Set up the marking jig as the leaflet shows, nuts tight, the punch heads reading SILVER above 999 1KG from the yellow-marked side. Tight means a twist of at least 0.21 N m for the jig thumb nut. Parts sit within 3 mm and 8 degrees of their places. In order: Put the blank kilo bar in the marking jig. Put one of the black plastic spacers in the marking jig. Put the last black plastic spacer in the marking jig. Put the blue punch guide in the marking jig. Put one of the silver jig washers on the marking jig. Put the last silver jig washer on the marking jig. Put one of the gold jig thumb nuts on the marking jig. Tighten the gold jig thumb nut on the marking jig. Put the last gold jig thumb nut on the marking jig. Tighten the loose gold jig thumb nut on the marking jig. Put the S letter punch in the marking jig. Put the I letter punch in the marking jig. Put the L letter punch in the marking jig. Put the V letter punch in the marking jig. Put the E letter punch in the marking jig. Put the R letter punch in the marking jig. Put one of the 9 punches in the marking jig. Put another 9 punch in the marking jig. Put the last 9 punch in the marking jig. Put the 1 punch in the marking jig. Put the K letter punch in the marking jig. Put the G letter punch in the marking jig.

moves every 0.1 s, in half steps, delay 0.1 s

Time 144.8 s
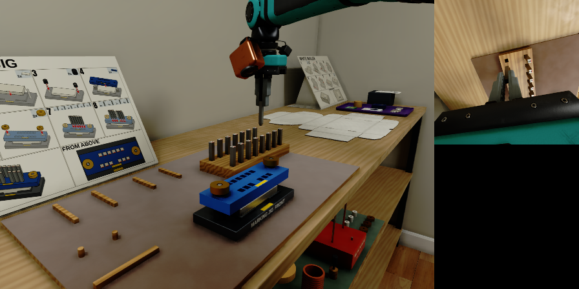C516 R529528452500600500577500437009

R468454375
R466476359
R465490354
R463496352
R462496352
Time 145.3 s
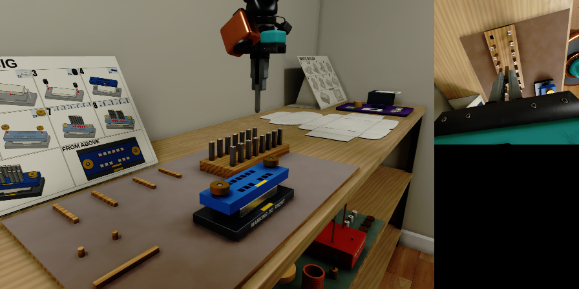C516 R523518431500600500577500437009

R463498352
R463496352
R463496352
R463496352
R463496354
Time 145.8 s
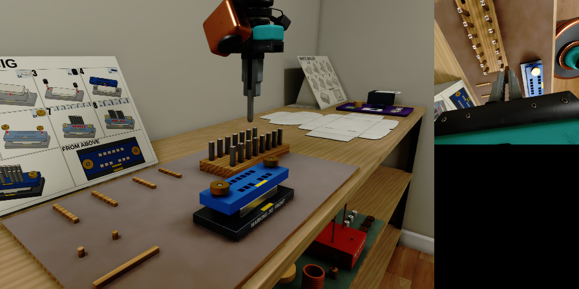C516 R516518402500600500577500437009

R463498354
R463500354
R464514362
R466530377
R473554408
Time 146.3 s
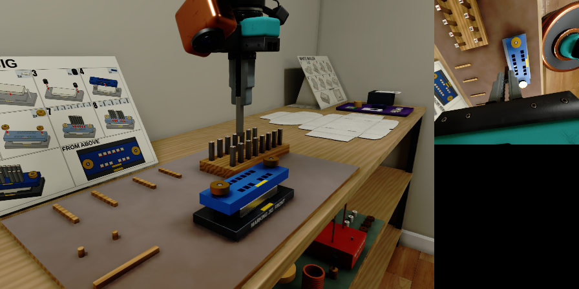C516 R509519374501600501577500437009

R479568440
R487568467
R492556485
R497534493
hold
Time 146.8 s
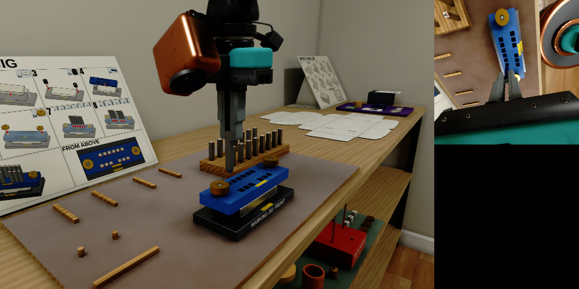C516 R504530362500600500577500437009

R500504498
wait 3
R502498498
R502498500
hold
R502498500
hold
hold
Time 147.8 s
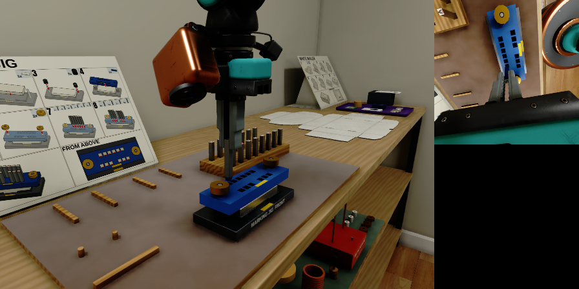C516 R504533362500600500577500437009

R502500498
R502506498
R502510498
R502512498
R500512498
R500514498
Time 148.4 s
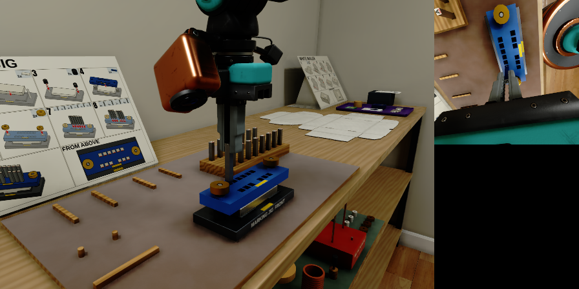C516 R504534361500600500577500437009

R500514498
R502514498
R502514498
R502514498
R502512498
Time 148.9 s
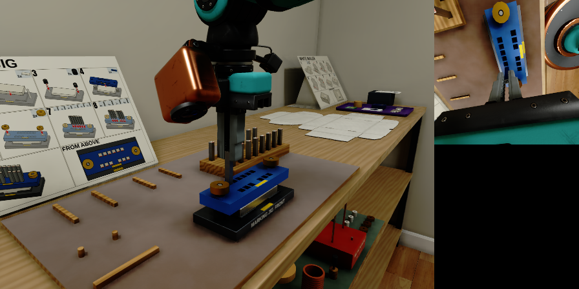C516 R504538361500600500577500437009

R500510498
hold
hold
hold
hold
R502498498500500500510
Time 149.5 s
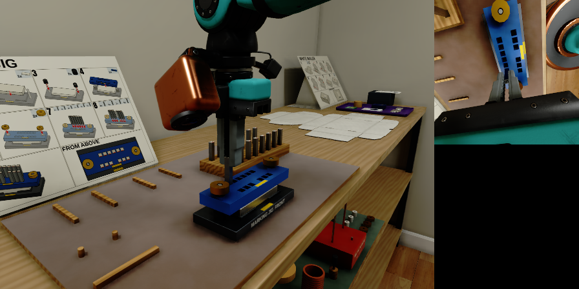C516 R504540361500600500577500437009

hold
hold
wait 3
R500478500
R501456504
R504438525
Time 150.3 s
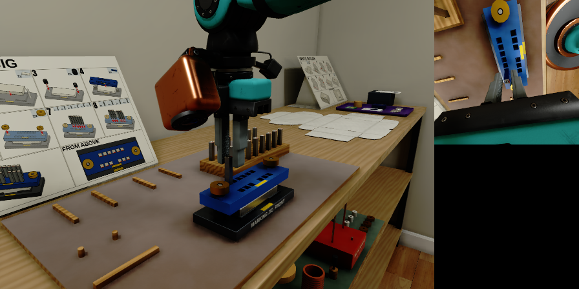C516 R504539361500600500577500437019

R508436552
R510452589
R511472617
R512488636
R515496644
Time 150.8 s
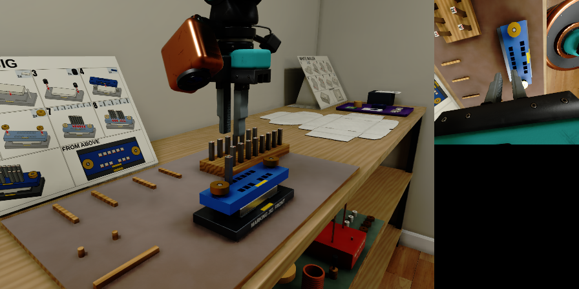C516 R505529373500600500577500437019

R515498644502500500500
R516498647
R514498646
R514500646
R515502644502498498500
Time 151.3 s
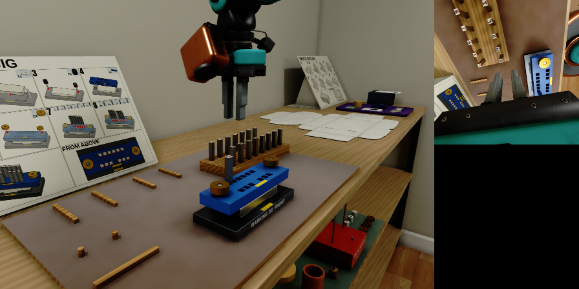C516 R508529401499600499577500437019

R513508640
R511534617
R510564589
R506584552
R504586523
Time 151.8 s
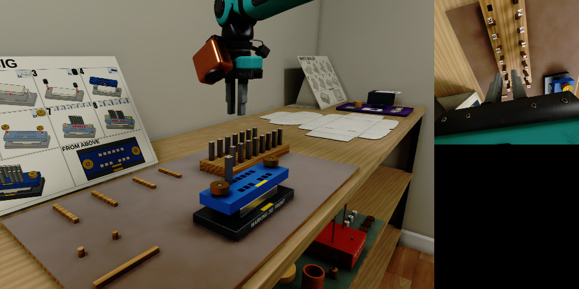C516 R510533427500600499578500438019

R501572506
R500554498
R500532498
hold
hold
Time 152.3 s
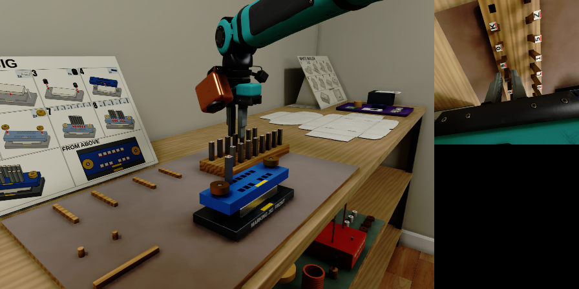C516 R511547430500600500578500437019

hold
hold
hold
hold
R499496496
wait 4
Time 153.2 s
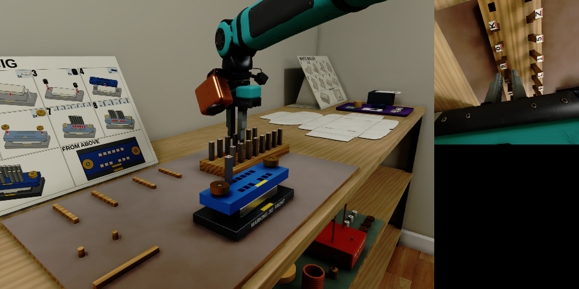C516 R510548430500600500578500437019

hold
R501496496500502500481
hold
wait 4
R500474498
R500448498
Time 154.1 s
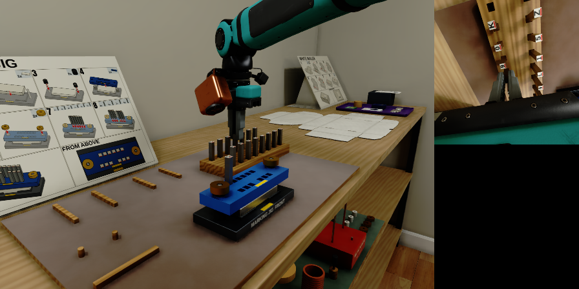C516 R510548430500600500577500437009

R500412498
R499386494
R499368482
R498364461
R499390423
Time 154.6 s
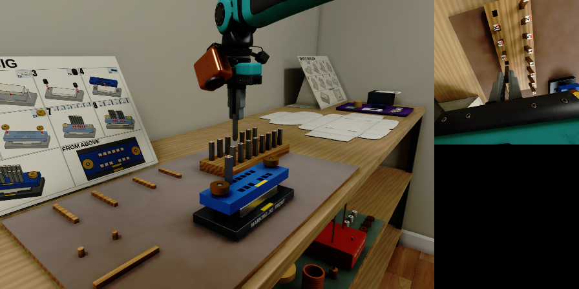C516 R510533430500600500577500437009

R498426386
R497464358
R495484345
R496494341
R494496341
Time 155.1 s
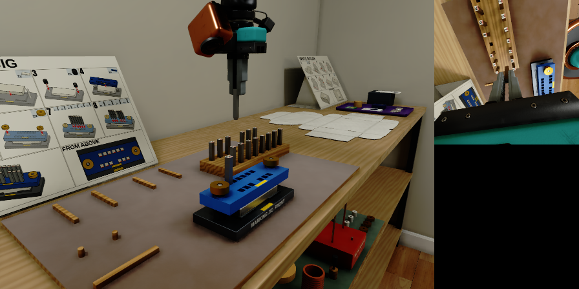C516 R510518410500600501577500437009

R496498341
R496500341
R495512347
R493526359
R491550393
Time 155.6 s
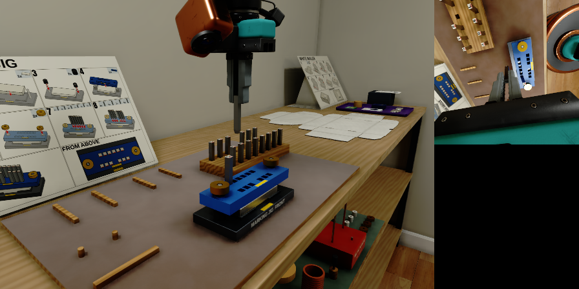C516 R508519379501600501577500437009

R492568428
R492570462
R493560481
R497538491
R499518496
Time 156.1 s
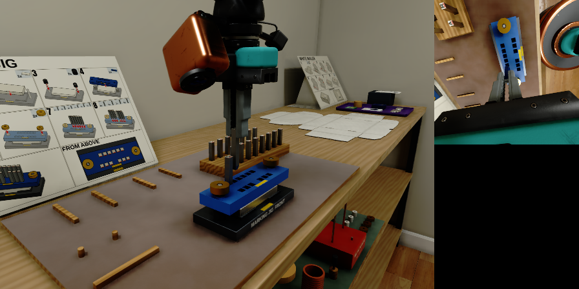C516 R507530364501600500577500437009

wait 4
R502498498
hold
hold
R502500500
R502506500500502502500
R502510498
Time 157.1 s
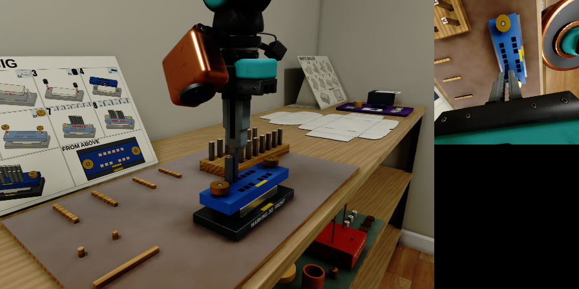C516 R506533364500600500577500437009

R502512498
R500512498
R500512498
R500514498
R500514498
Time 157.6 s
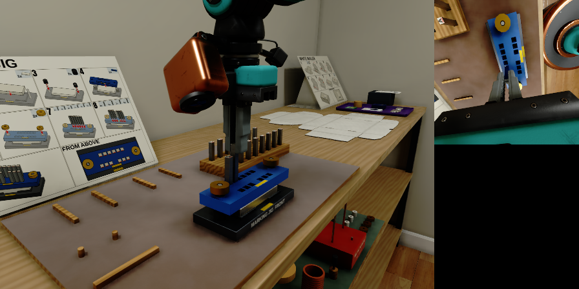C516 R507535364500600500577500436009

R502514498
R502514498
R502514498
hold
hold
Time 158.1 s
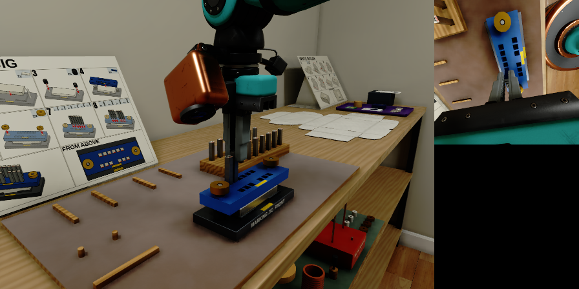C516 R507539364499600500577501436009

hold
hold
R500500498500500498510
hold
hold
hold
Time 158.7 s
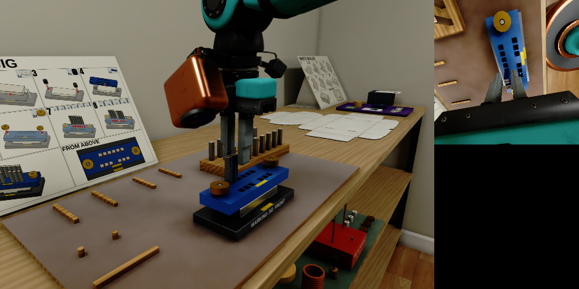C516 R506540364500600500577500436019

hold
hold
R502476498
R504456503
R510438526
R516436553
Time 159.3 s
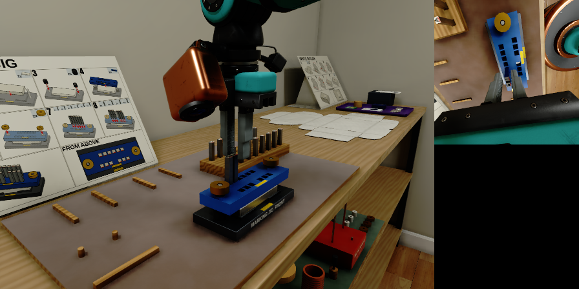C516 R507536364500600500577500436019

R526452589
R532472615
R539488634
R542496641
R541498643
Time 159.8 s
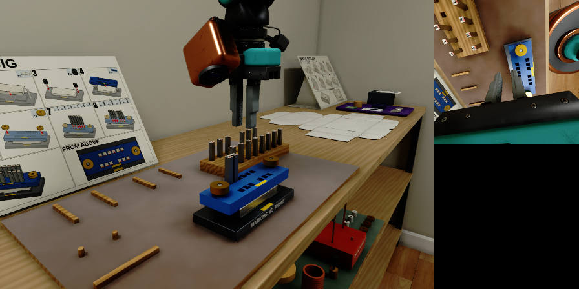C516 R512529383500600500577500436019

R541500643
R541502643
R540508638
R535534617
R526564589502500500500
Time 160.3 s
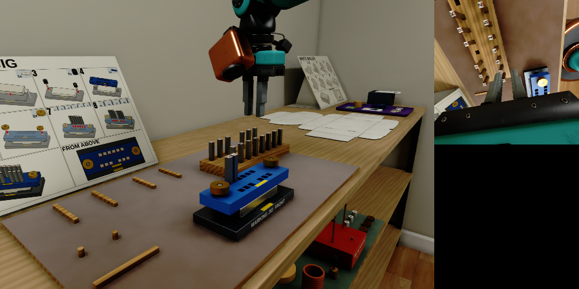C516 R519530411500600499577500436019

R516584553
R508586526
R503572507
R500554498
R500534498
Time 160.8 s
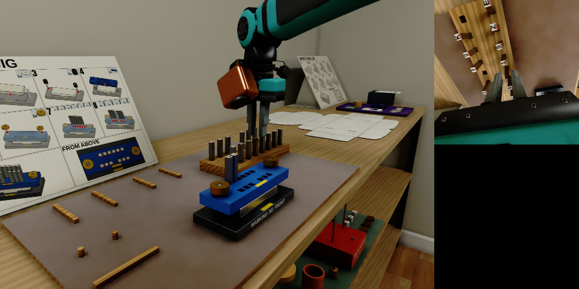C516 R522545421500600500577500436019

hold
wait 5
R499496496
hold
hold
R501498496500500500481
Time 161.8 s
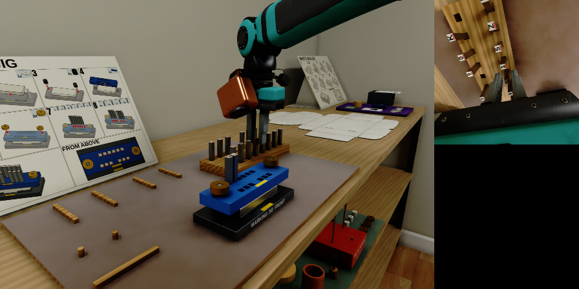C516 R522548421500600500577500436019

hold
hold
hold
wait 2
R500478498
R500454498
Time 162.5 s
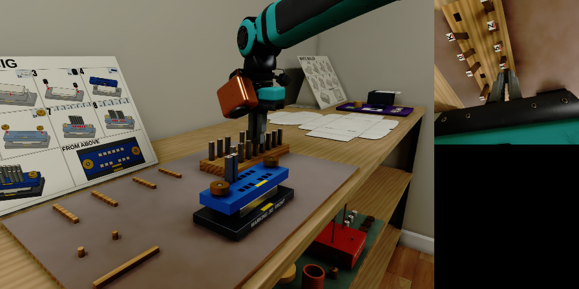C516 R522548421500600500577500436009

R500422498
R499398496
R498380489
R495372479
R490388448
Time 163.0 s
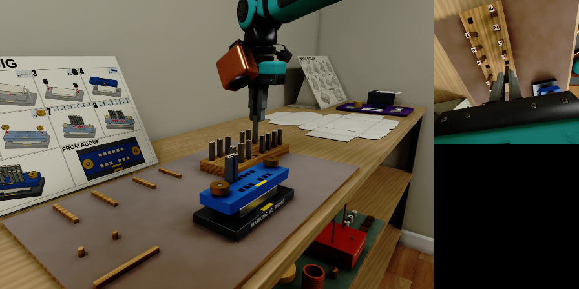C516 R522532420500600500577500436009

R484412414
R477446383
R473472368
R470488359
R468496359
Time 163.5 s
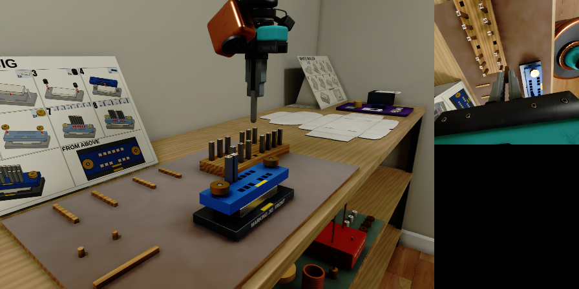C516 R518518402500600501577500436009

R469498357
R468502359
R471516370
R472536386
R477556417
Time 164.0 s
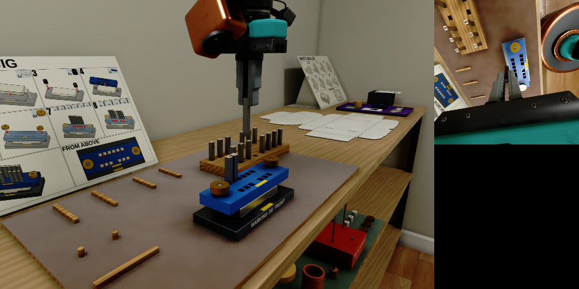C516 R512519376500600501577500436009

R484568447
R490566472
R494554485
R497532491
hold
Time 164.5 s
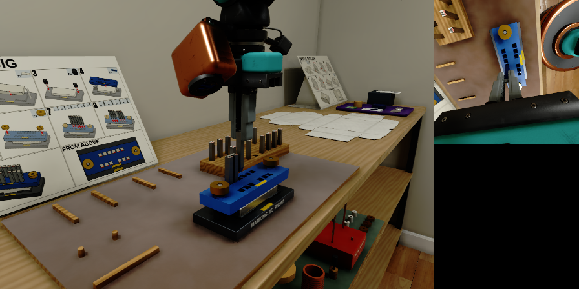C516 R509531367500600500577500436009

R500504498
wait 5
R502498498
hold
hold
R502500498
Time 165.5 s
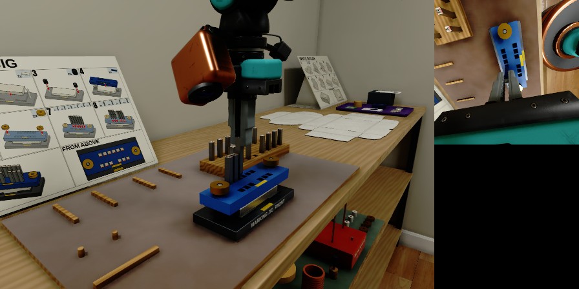C516 R509533367500600500577500436009

R502504498500498500500
R502510498
R502512498
R502514498
R500512498
R500512498
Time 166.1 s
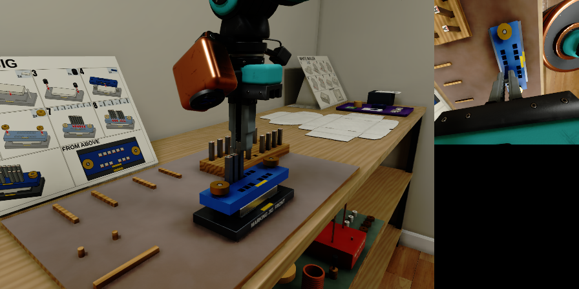C516 R509535367500600500578500437009

R502514498
R502514498
R502514498
R502514498
R502510498
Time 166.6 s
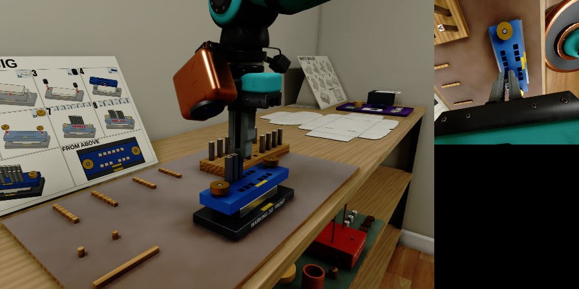C516 R509538367499600500577500437009

hold
hold
hold
R502500498500500498510
hold
hold
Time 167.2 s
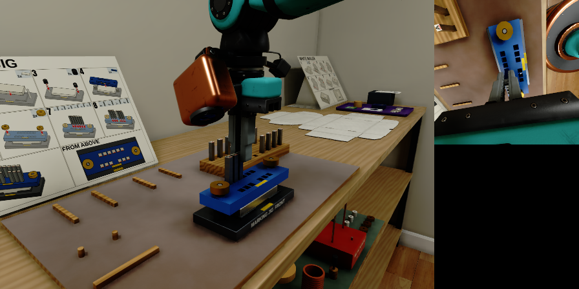C516 R509539367499600500577500437014

R500498500500500500500
hold
hold
hold
R502478498
R502458500
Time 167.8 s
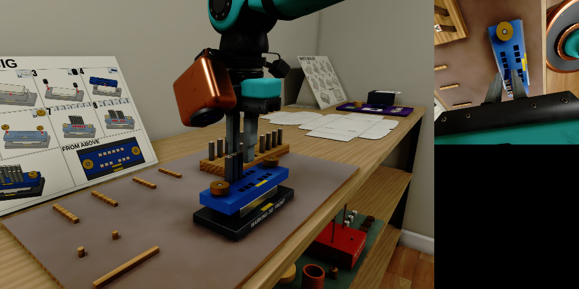C516 R509540367500600500577500437019

R499438518
R495434544
R489450579
R484472609
R481490627
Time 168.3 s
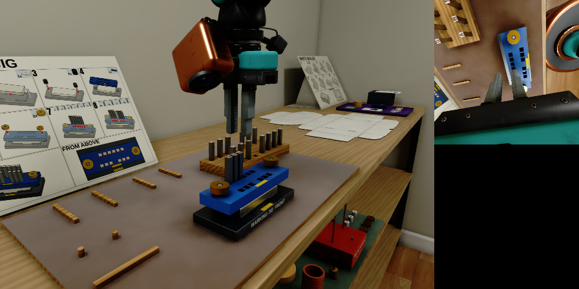C516 R508529374500600500577500437019

R480496635
R480498636
R480498636
R480504636
R481514631
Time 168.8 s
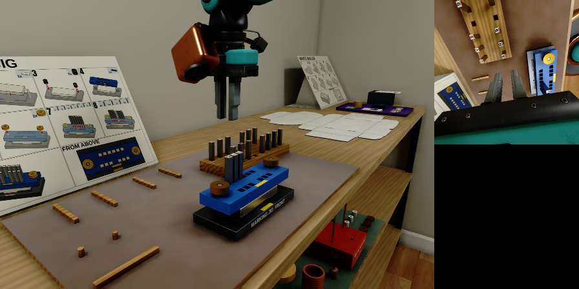C516 R504529401500600499577500437019

R485540605
R490568575
R495582540
R497582516
R499568504
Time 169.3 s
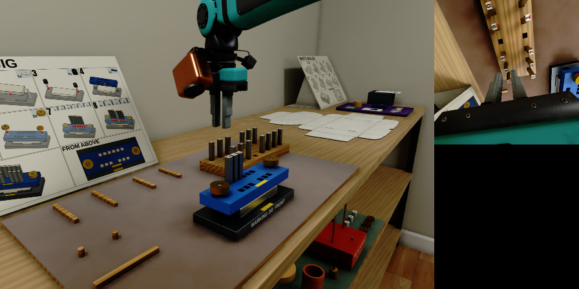C516 R501539418500600499577500437019

R500550498
R500530498
hold
hold
hold
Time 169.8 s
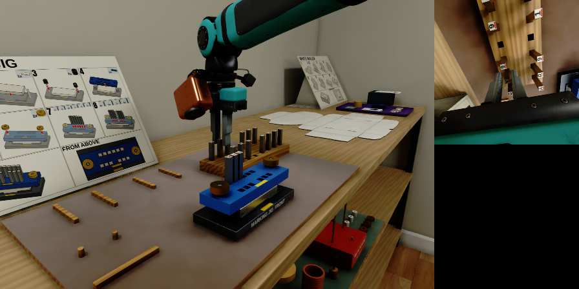C516 R501548419500600500577500437019

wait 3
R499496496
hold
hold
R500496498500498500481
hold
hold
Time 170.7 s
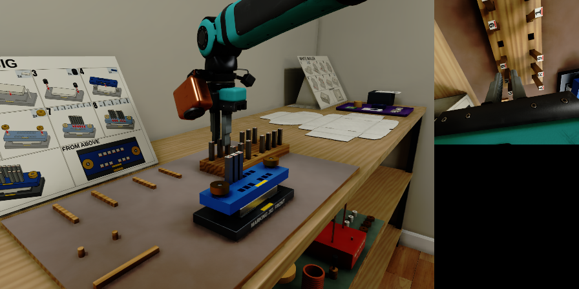C516 R501548419500600500578500437009

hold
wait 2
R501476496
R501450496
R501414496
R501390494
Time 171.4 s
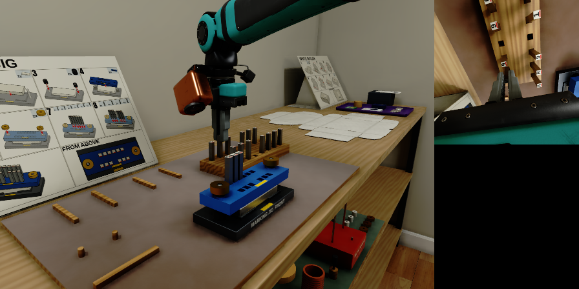C516 R501544419500600500578500437009

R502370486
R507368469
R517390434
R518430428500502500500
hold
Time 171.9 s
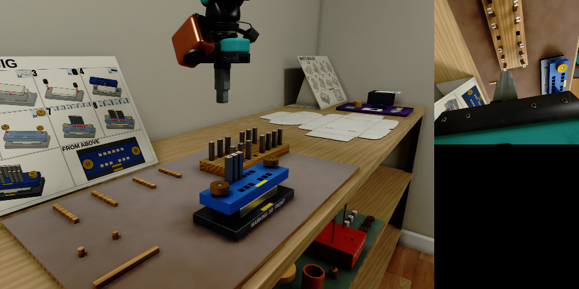C516 R502522413500600500578500437000

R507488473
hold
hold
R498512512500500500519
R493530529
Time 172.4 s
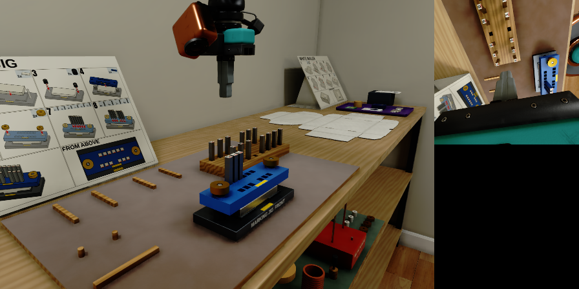C516 R503519409500600500577500437000

R488558549
R487578555
R491588545
R495586530
R498572514
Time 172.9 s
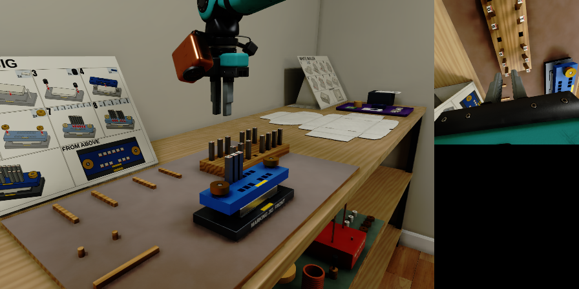C516 R501532418500600499577500437019

R499556504
R500534498
hold
hold
hold
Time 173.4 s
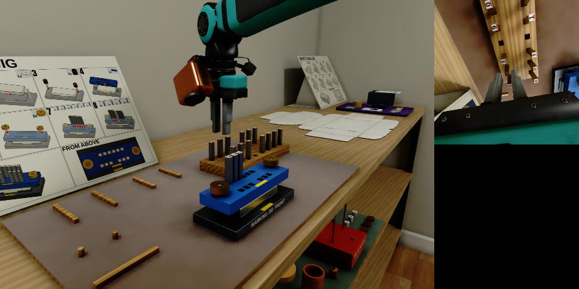C516 R501541419500600500577500437019

R500498498
hold
R500506498
R500520498
R500532498
R500536498
R498528498
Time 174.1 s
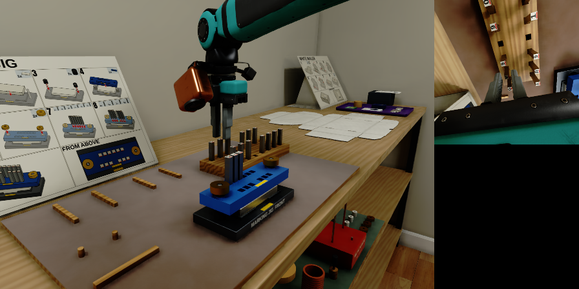C516 R501545419500600500577500437019

hold
hold
hold
hold
R500496498502500500481
hold
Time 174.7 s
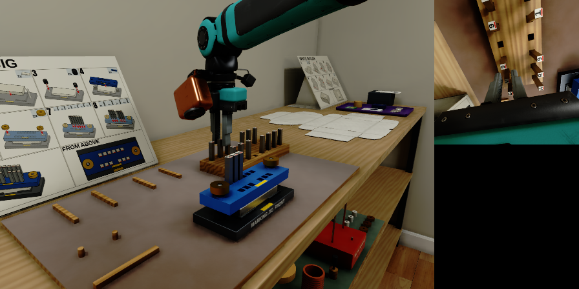C516 R501548419500600500577500437019

hold
hold
hold
hold
R501476496
R501450496
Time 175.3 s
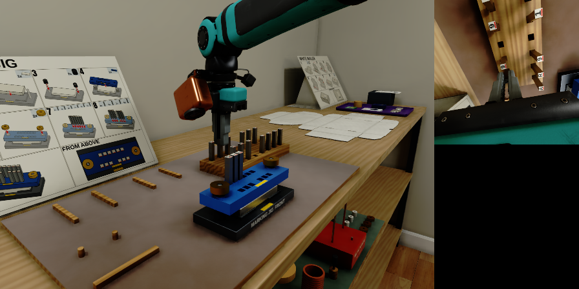C516 R501548419500600500577500437009

R501416496
R501390494
R504370487
R507366469
R515390434
